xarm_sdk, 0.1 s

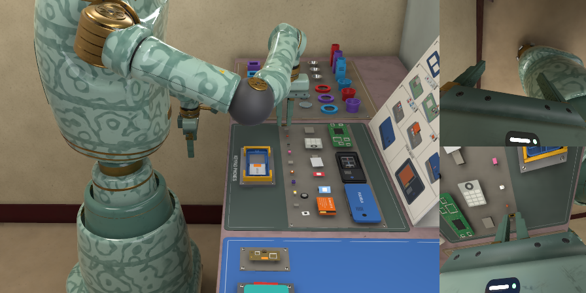R 460 -36 848, 0 -1 -100, -100 0 0, 13. L 169 309 570, -1 -1 -100, 1 -100 1, 110. Base. Camera 366 -1147 1433, -6 86 -51, 100 5 -4
right.set_servo_cartesian([459.9, -36.0, 848.1, 179.8, -0.4, -89.8])
right.set_gripper_position(104)
left.set_servo_cartesian([169.3, 309.2, 570.0, 179.6, 0.4, 0.7])
left.set_gripper_position(850)
base.move(0.0, 0.0, 0.0)

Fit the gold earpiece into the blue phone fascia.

right.set_servo_cartesian([442.9, -83.9, 856.2, 179.6, -0.4, -89.8])
right.set_gripper_position(87)
left.set_servo_cartesian([169.3, 308.9, 570.2, 179.6, 0.4, 0.7])
base.move(0.0, 0.1, 0.0)
